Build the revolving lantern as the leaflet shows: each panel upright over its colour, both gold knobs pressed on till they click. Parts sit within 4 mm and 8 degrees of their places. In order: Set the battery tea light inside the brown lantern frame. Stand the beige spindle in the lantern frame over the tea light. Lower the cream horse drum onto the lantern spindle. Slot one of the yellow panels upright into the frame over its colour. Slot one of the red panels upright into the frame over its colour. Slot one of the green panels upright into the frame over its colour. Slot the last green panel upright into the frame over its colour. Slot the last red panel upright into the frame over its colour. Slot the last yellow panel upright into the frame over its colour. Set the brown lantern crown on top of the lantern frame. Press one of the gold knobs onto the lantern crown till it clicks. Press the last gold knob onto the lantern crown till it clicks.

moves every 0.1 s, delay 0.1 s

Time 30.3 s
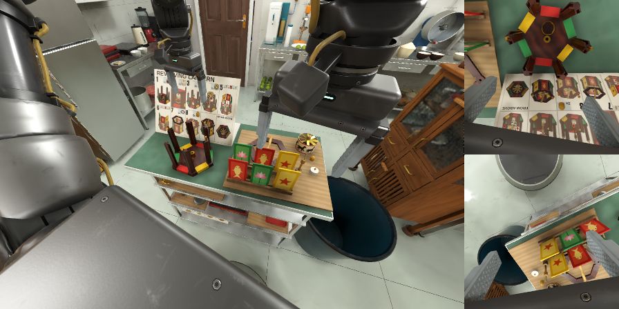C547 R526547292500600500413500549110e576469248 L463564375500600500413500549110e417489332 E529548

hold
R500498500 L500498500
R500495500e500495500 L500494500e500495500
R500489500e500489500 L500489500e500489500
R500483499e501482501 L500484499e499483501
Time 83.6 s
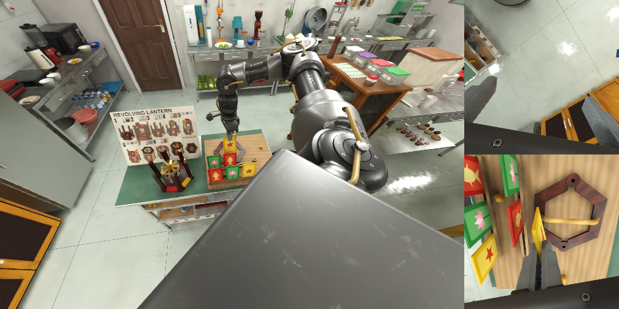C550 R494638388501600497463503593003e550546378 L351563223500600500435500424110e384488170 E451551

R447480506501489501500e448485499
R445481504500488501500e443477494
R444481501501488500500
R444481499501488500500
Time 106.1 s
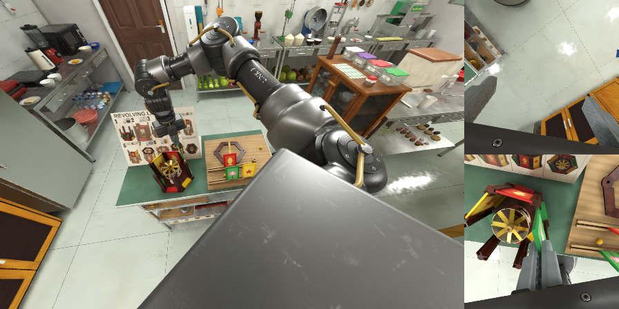C550 R438627368500600500585500552003e494534367 L351564223500600500435500424110e384488170 E451551

R500529500
R501534500
R500533500
R500533500
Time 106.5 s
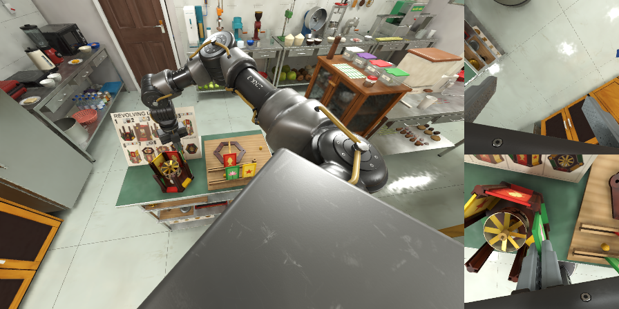C550 R438638368500600500585500552003e493542367 L351564223500600500435500424110e384488170 E451551

R500531500
R500526500
R500521500
R500514500
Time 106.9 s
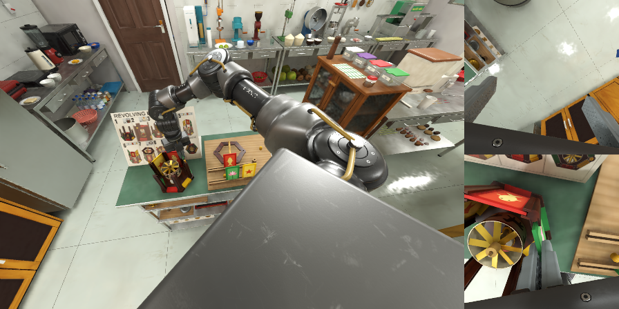C550 R438651368500600500585500552003e491551366 L351564223500600500435500424110e384488170 E451551

R500509499
R500505500
R500504499500500500513
hold
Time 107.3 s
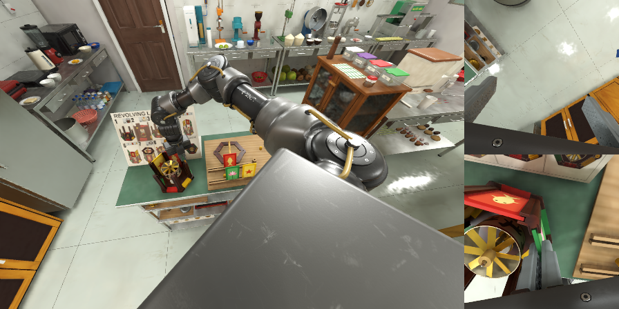C550 R438656368500600500585500552003e490554365 L351564223500600500435500424110e384488170 E451551

R500500500
hold
R501499500
R501492500
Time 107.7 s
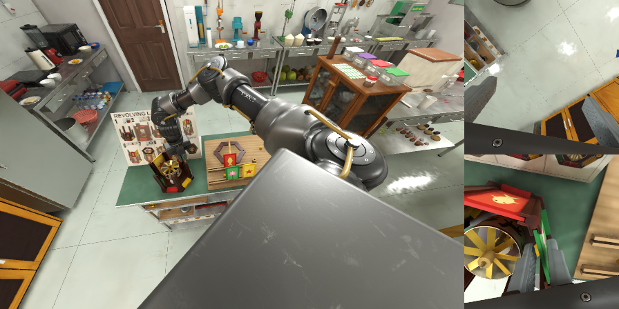C550 R438656368500600500585500552016e490554365 L351564223500600500435500424110e384488170 E451551

R501483500
R501471500500496500500e504476503
R503464499500491500514
R511463497499486500500
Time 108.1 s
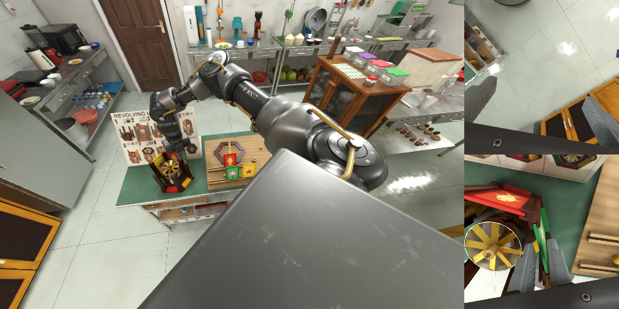C550 R438650368500600500584500554016e491549366 L351564223500600500435500424110e384488169 E451551

R520466496499482500500
R530475494499481501500
R536484493499481501500
R540492492499481500500
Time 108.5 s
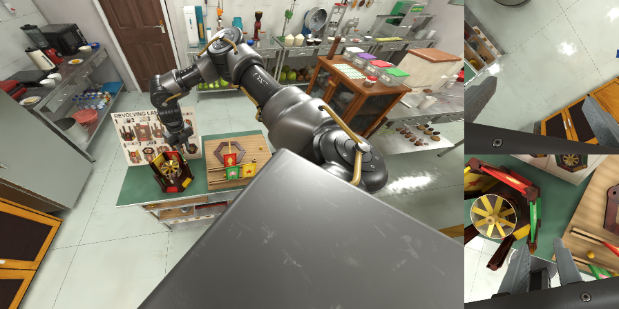C550 R446636367499600500569501572030e501538370 L351564223500600500435500424110e384488170 E451551

R541497491499480500500
R540501491499481500500e532494508
R541504491499481500500
R540505491499481500500
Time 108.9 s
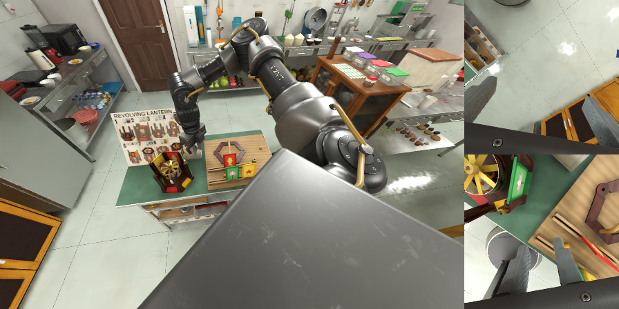C550 R462634363499600499547502588030e515535374 L351564223500600500435500424110e384488169 E451551

R541507491499481500500e535512507
R540508492499481500500e535514506
R541510492499481499500e535513505
R540511492499481499500e537516504
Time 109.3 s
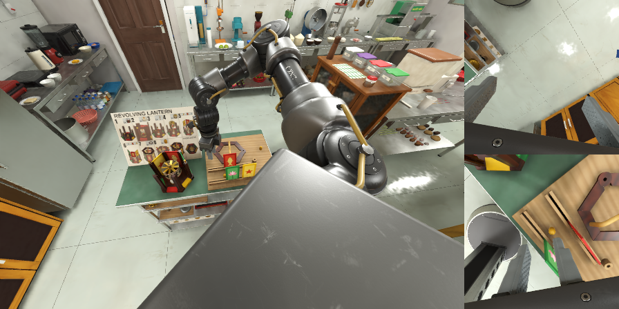C550 R479637359499600497521503598030e530538378 L351564223500600500435500424110e384488170 E451551

R538512492499482500500e537517502
R534513492499483500500e531516500
R530514493499485499500e525511500
R520513496500489499500e515508500
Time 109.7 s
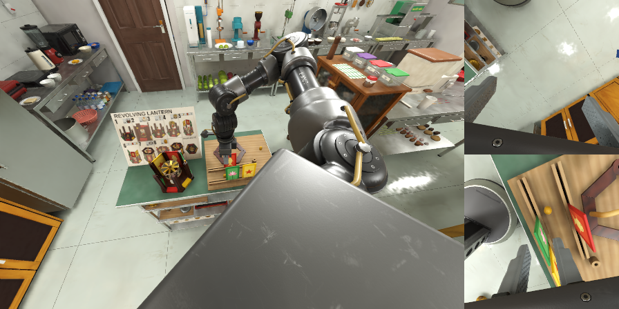C550 R494642356500600496495504600030e544544378 L351564223500600500435500424110e384488170 E451551

R510510498500493500500e507504500
R503506499500496500500e502504500
Re500501500
R500501500
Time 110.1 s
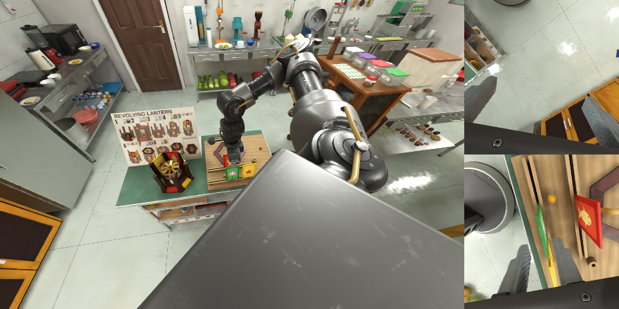C550 R500646355501600496483504598030e548547378 L351564223500600500435500424110e383488169 E451551

hold
R500501500
R500507501
R500515501
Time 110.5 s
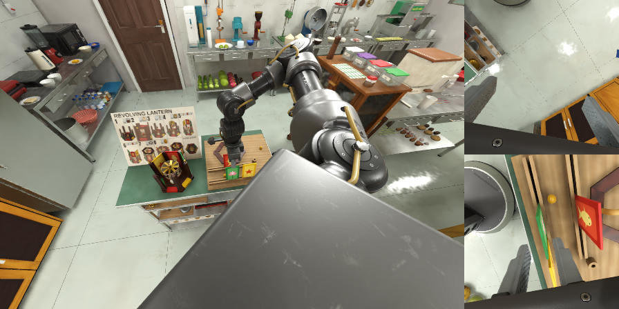C550 R500646355501600496483504598030e548547378 L351564223500600500435500424110e384488170 E451551

R500523500
R500526499
R500522499e499518500
R500514500e502516499
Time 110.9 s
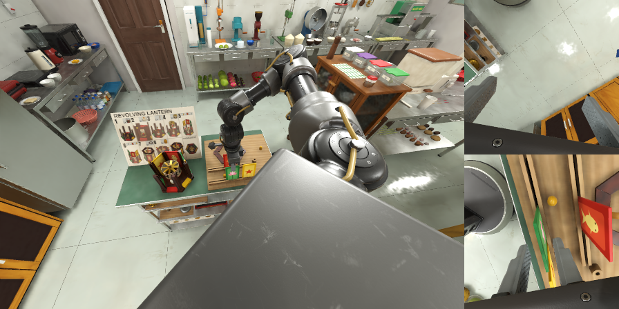C550 R500655355501600496483504598030e546552378 L351564223500600500435500424110e384488170 E451551

R501507500e503507500
Re501502500
hold
R500499499500501500470
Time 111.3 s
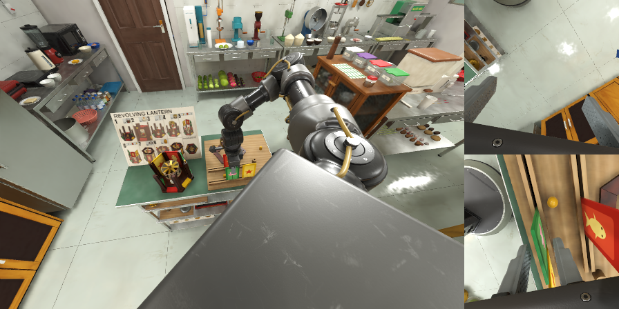C550 R500659355501600496483504598030e546556378 L351564223500600500435500424110e384488170 E451551

hold
R500500500
hold
hold
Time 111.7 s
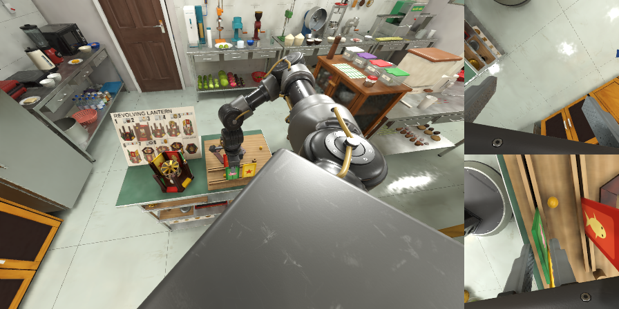C550 R500658355501600496483504599014e546556378 L351564223500600500435500424110e384488170 E451551

hold
hold
hold
R500492500
R499483500
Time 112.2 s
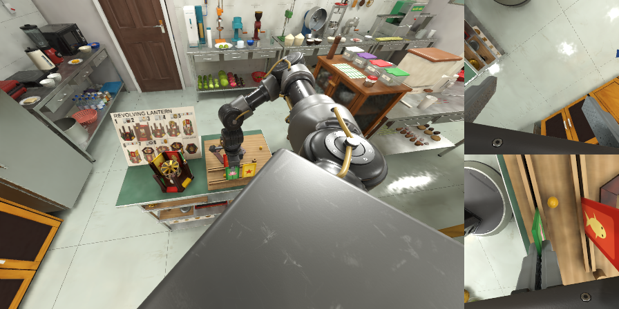C550 R500658355501600496483504599003e546556378 L351564223500600500435500424110e384488170 E451551

R494475498500503500500
R488471495500506500500
R476469491500511500500
R465470487500514500500
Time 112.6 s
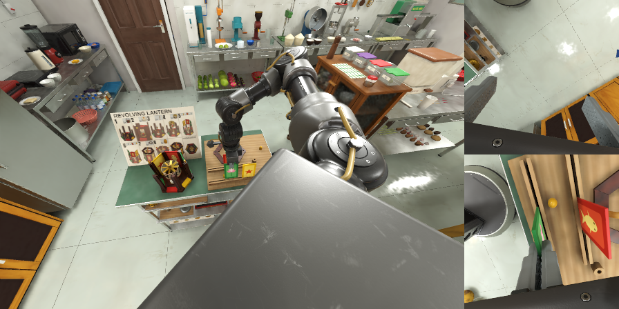C550 R497649354500600496487504599003e546551378 L351564223500600500435500424110e384488170 E451551

R457471485501516499500
R453472486501517499500e452479498
R452473489501518500500e451478493
R452475490500518500500
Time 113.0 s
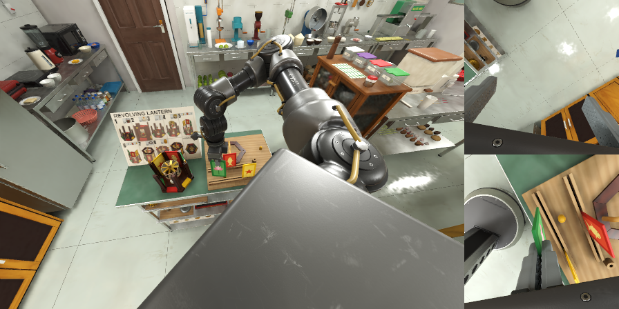C550 R481637349500600497510503599003e530544378 L351564223500600500435500424110e384488170 E451551

R451475491500518500500e455477488
R451476493501517500500e456473485
R451477495501517500500e458477483
R450478496501517500500
